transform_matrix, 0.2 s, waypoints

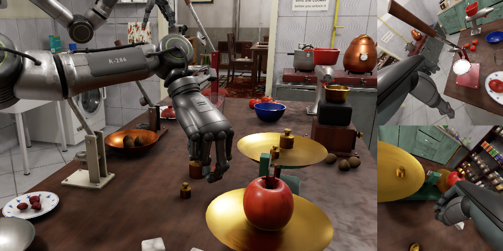R 487 -670 103, 0 0 -100, 17 -99 0, 4, tips 17 43 148, 29 65 150, 7 66 149, -12 49 68, -26 49 61. L 729 264 366, 0 0 -100, -100 0 0, 114, tips 18 13 147, 25 -124 148, 5 -124 149, -15 -125 145, -33 -123 122. Camera 191 -1195 403, 40 86 -32, 90 -43 -1
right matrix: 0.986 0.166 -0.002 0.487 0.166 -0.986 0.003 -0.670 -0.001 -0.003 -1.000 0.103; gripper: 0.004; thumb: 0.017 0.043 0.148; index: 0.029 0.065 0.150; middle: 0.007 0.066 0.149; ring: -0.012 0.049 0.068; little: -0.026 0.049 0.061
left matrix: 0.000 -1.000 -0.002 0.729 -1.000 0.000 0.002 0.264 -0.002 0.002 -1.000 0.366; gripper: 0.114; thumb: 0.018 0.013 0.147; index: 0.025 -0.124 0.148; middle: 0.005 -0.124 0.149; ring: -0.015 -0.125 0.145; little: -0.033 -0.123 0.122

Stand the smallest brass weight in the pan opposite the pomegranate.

right matrix: 0.951 0.310 0.006 0.545 0.310 -0.951 0.000 -0.668 0.006 0.002 -1.000 0.150; gripper: 0.000; thumb: 0.019 0.056 0.145; index: 0.027 0.057 0.147; middle: 0.007 0.061 0.147; ring: -0.012 0.050 0.067; little: -0.025 0.049 0.060
left matrix: 0.000 -1.000 -0.001 0.729 -1.000 0.000 0.001 0.265 -0.001 0.001 -1.000 0.367
